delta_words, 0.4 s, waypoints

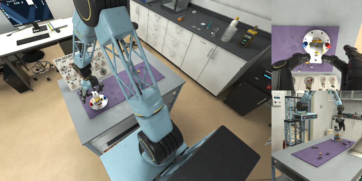R -319 769 559, 0 100 0, -85 0 -53, 31, tips 0 -31 159, 30 95 176, 0 24 160, -30 95 176. Base. Camera 913, 0 80 61, 100 0 0

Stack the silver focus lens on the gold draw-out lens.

R left 1 down 18 away 3 tipnear 1 close 14t500510496i500500500m500485493r500500500 B500500500
